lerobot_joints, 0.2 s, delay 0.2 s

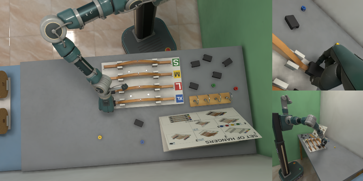R joints 4 98 -42 111 49 -35 68, 388 -457 836, -14 5 -99, 92 -37 -15, 15, tips 15 27 124, 16 68 125, 7 45 63, -10 43 56, -22 42 51. Torso joints 709. Base. Camera 540 -372 2119, -12 5 -99, 44 90 -1
{"j1.pos": 4.4, "j2.pos": 98.3, "j3.pos": -42.4, "j4.pos": 111.4, "j5.pos": 48.9, "j6.pos": -35.3, "j7.pos": 67.8, "grip.pos": 15, "thumb_x.pos": 15.2, "thumb_y.pos": 26.7, "thumb_z.pos": 124.0, "index_x.pos": 16.2, "index_y.pos": 67.8, "index_z.pos": 124.9, "middle_x.pos": 6.5, "middle_y.pos": 44.8, "middle_z.pos": 62.5, "ring_x.pos": -9.6, "ring_y.pos": 42.9, "ring_z.pos": 55.7, "little_x.pos": -22.1, "little_y.pos": 42.1, "little_z.pos": 50.8, "t1.pos": 709.4, "forward.pos": 0.0, "left.pos": 0.0, "turn_left.pos": 0.0}

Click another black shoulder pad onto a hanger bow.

{"j1.pos": 4.8, "j2.pos": 99.1, "j3.pos": -44.9, "j4.pos": 112.8, "j5.pos": 43.1, "j6.pos": -34.1, "j7.pos": 73.8, "grip.pos": 0, "thumb_x.pos": 17.2, "thumb_y.pos": 45.7, "thumb_z.pos": 118.7, "index_x.pos": 18.2, "index_y.pos": 49.9, "index_z.pos": 119.1, "middle_x.pos": 6.5, "middle_y.pos": 44.8, "middle_z.pos": 62.4, "ring_x.pos": -9.7, "ring_y.pos": 43.2, "ring_z.pos": 55.6, "little_x.pos": -21.8, "little_y.pos": 42.1, "little_z.pos": 50.7, "t1.pos": 709.4, "forward.pos": -0.1, "left.pos": -0.1, "turn_left.pos": 0.0}
